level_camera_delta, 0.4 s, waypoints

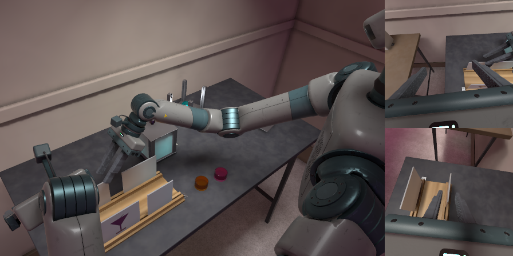R -225 745 646, -47 79 -40, -65 0 76, 36. L -289 563 416, -51 69 52, 68 -4 73, 128. Camera 908, 5 63 77, 100 -8 0

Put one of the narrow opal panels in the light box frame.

R470551473500499500500 L500500500500500500500
